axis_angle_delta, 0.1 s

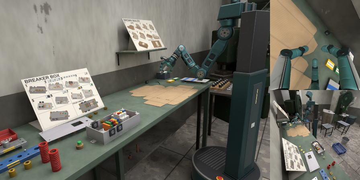R 498 237 150, 64 17 -75, 46 -86 20, 44, tips 0 -30 153, 27 15 153, -26 15 153. Base. Camera -710 1295 433, 82 -51 -27, -54 -84 -6

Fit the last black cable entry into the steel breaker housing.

position: 3.1 0.7 -1.5; rotation: -0.40 0.87 0.27 3.6; gripper: 4.5; thumb: 0.0 0.0 0.0; index: 0.0 0.0 0.0; middle: 0.0 0.0 0.0
base: 0.0 0.0 0.0
